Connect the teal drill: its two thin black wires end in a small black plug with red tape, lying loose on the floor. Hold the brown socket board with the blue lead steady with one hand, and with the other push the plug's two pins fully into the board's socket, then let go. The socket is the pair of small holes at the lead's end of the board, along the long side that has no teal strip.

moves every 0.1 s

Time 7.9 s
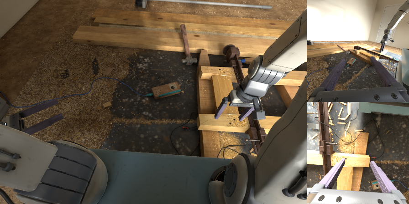C556 R569640322500600500400500507080e558511290 L422613317582507557557475422080e387538277

R500500500500500500460 L500500500500500500460
R496502504500504502460 L507503505499497497460
R491505511499511504460 L517509513497492492471
R484510521499520508460 L533518522493488487500
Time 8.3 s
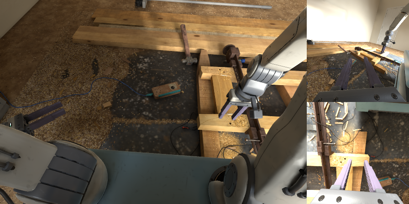C556 R568641324498600499401498514023e558512292 L425615320579504561559471425036e386539278

R478513529498528511462 L546525528488485483500
R473516534498533514500 L555532529485488485500
R470517537497535515500 L561536527482493489500
R469518538497536516500 L564539523482501497500
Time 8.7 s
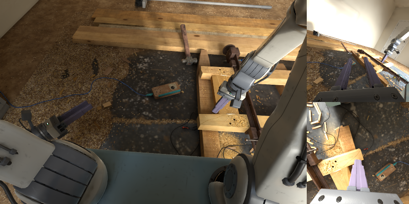C556 R559646335483598500414485549000e560517301 L443625329571503570562450439036e383550288

R469518539497535516500 L566540519483509504500
R469518540497535517500 L568542515486515511500
R470518541496535517500 L568542513490520516500
R470519542496535518500 L568543510494523519500
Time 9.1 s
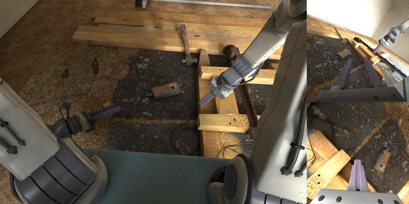C556 R549653348466594506444475579000e561526311 L465639335580522555557447437036e394556312

R471519542496535518500 L568543509497526521500
R471520543496534518500 L567543507501526521500
R472520543495534518500 L567542506504526521500
R473521544495534519500 L567542505506525519500
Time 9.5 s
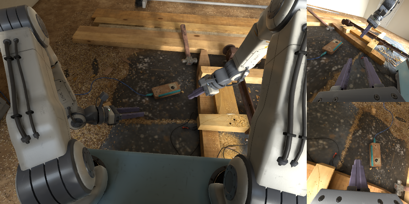C556 R539659362452586517485472595000e562536320 L487653337586541531547461421036e422556333

R475522545495534519500 L567541505508524518500
R476523545495534519500 L567541505510523516500
R478524546496534519500 L566541504511521515500
R480525545496534519500 L566541504512519513500
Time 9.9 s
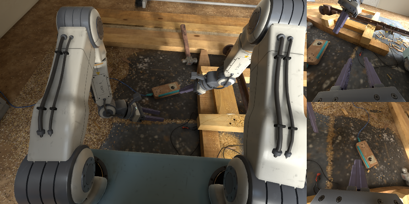C556 R531667377444576533527480594000e561549328 L509667339582555514530477407036e454559341

R482527545496535519500 L566541504512517512500
R485528544497533518500 L564539504512515510500
R488527541497532517500 L561536503512513508500
R491525535498528515500 L553531503511510506500
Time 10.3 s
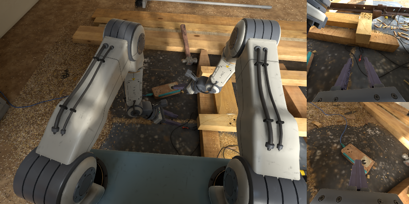C556 R526676391445567551563493577000e558563334 L530680340578563507515493401036e479566338

R494521528499523512500 L543525502509508504500
R496515519500516508500 L529517501506505502500
L515509501
L506503500
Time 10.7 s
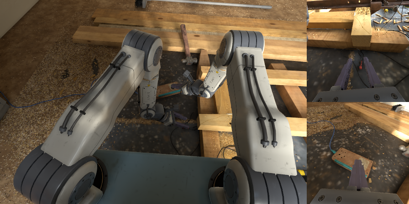C556 R525681397449562560576500565000e555571336 L540686341576564507509500400036e490571335

hold
hold
hold
L500507498
L500515496500501500500
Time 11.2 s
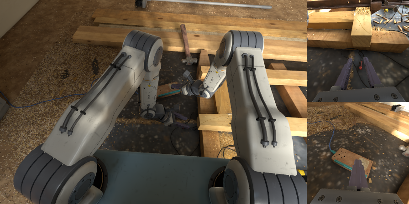C556 R525681397449562560576499565000e554572336 L540686341577564507509500400036e491572335

L501521495
L501521496500502500500
L501518497
L500513499
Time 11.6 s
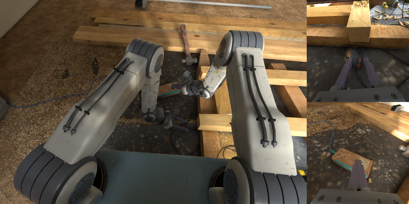C556 R525681397449562560576499565000e554572336 L540693339577564506508500400036e491579335

L500507500
hold
L500501500
hold
hold
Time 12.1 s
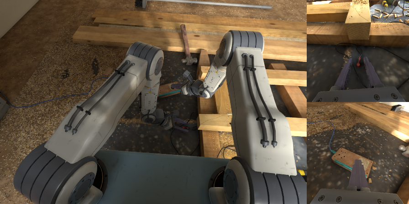C556 R525681397449562560576499565000e554572336 L540695339577564506507500400036e491581335

L500501500500500501464
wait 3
L500501499499500500500
hold
L499496499
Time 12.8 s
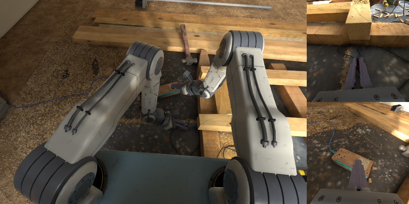C556 R525681397449562560576499565000e554572336 L540695339577564506508500400008e491580335

L499487500
L495475507500498500500
L488464521500495500500
L479462536500492500500
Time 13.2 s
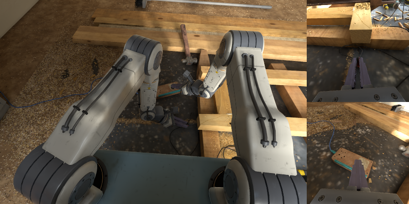C556 R525681397449562560576499565000e554572336 L539688341576564507510500400008e490574336

R500499500 L472468548500491500500
R500499499500500501500 L467477554500492500500
R500498499 L465485559500493500500
R500498498 L463490560500494500500
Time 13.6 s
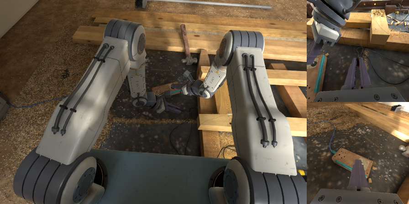C556 R525681397449562560576500565000e555571336 L529679358575564514519500402008e478566339

R500497498 L463494561500494501500
L463496561500494501500
R500497499 L463499561500494501500
R500498499 L463501560501494500500
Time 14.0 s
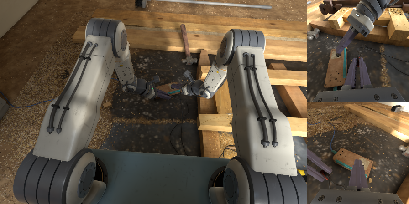C556 R525680397449561560576500565000e555571336 L517678378574565519525500403008e466567342

R500498499 L464504558501494500500
R500498499 L469506551501494500500
R500498499 L476509540
R500499499499500500500 L485509526
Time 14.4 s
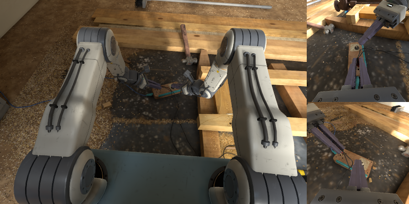C556 R525679396449561560576500565000e555570336 L506679396573564524531500405008e458575344

L492506513
hold
hold
hold
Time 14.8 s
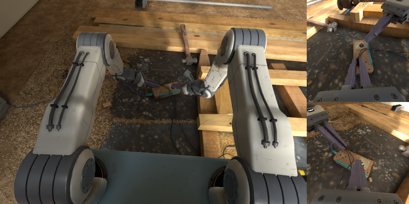C556 R525679396449562559576501565000e555570336 L504681399572564524532500405008e457578344

hold
hold
hold
hold
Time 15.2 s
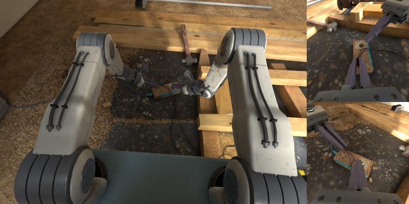C556 R525679396449562559576501565000e555570336 L504681399572565524532500405008e457578344

hold
R492504509 L500501501503500500500
R484509518501500500500 L500502502505501500500
R478516525 L500504502505501501500
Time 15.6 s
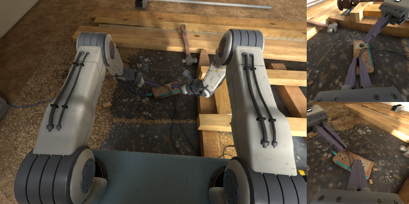C556 R523680398449562559576501565000e553571337 L504681399572564526532503405008e457578344

R479519525 L500504501
R484519520 L500504501
R490517512 L500505500
R496514505 L500505500
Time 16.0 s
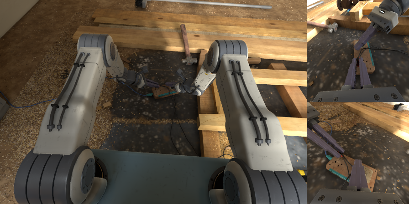C556 R517687405449562560576500565000e548580338 L504683399572564527531505405008e457579345

R499512500 L499505500
L499506500
R501507498 L500507500
L500508500
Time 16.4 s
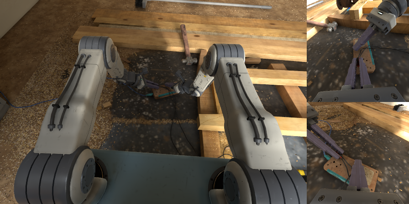C556 R516688406448560561576500565000e548582338 L504685399572564527531505405008e457581345

L500508500
L500509499
L500510498
L499510498
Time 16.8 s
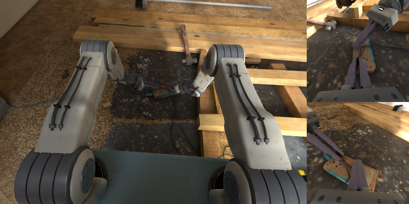C556 R517688406448560561576500565000e548583338 L504687399572563527531505405008e457584345

L499512497500499500500
L498514496
R500507497 L498515496
L498516496
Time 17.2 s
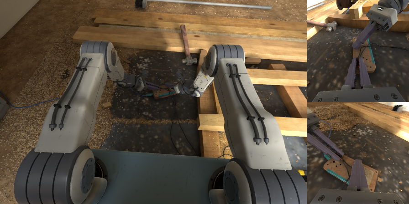C555 R517688407448560561576500565000e549583338 L504687400573562528531506405008e456585345

hold
hold
L499511497
L499507498
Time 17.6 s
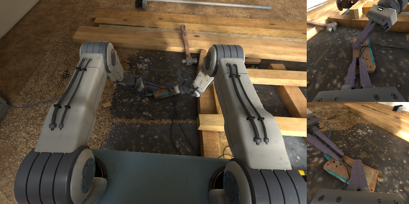C555 R516688407448560561576500565000e548583338 L504687400574561528531506405008e456585345

L500503499
L500501500
L500499500
L500498501
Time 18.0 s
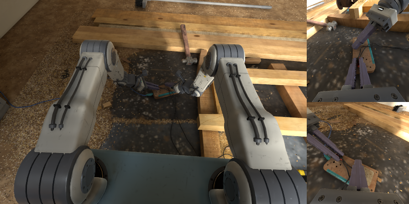C556 R516688407448560561576500565000e548583338 L504687399573563528531506405007e456584345

hold
hold
hold
L500500500500500500500
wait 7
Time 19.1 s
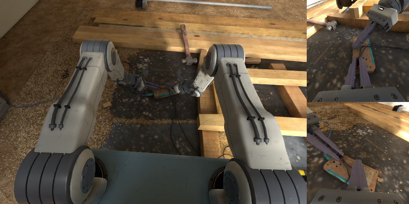C556 R516688406448560561576500565000e548583338 L504687399573563527531505405007e457584345

L500500500500500500528
hold
hold
hold
R501504496 L499499499
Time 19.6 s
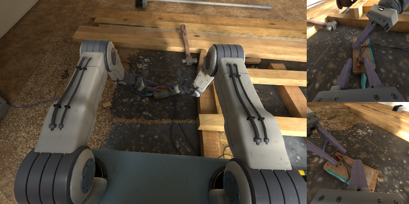C556 R516688406448560561576500565000e548583338 L504687399573563528531505405035e457584345

R504495494 L495490498500500501500
R508484491 L489479496
R514468485 L479467492
R520457479 L471461488
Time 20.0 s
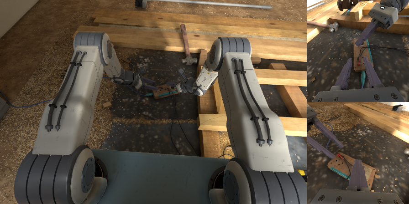C556 R519682403449561560576500565000e550577337 L500680398572563528531506405035e455577344

R524456473 L466460486
R524460472 L466463486
R521468475 L470470488
R516477481 L477478491
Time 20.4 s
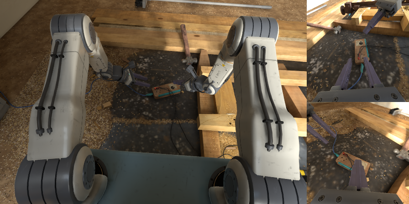C556 R527669394449561560576500565000e556561334 L489668393572563528531506405035e447564342

R510487488 L486487494
hold
hold
hold
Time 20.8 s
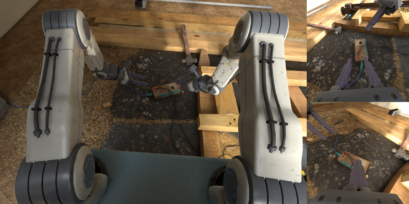C556 R529667392449561560576500565000e558558332 L487666392572564528531506405035e445560341

hold
hold
hold
hold
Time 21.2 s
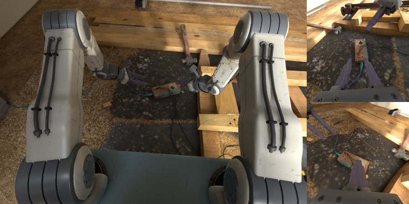C556 R529667392449561560576500565000e558558332 L487666392572564528531506405035e445560341

hold
hold
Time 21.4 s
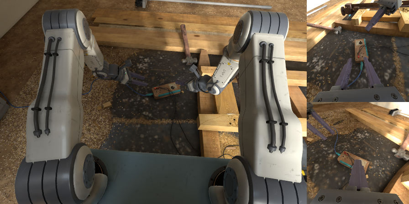C556 R529667392449561560576500565000e558558332 L487666392572564528531506405035e445560341

hold
hold
hold
hold
hold
R500499500
hold
hold
R500500500
done
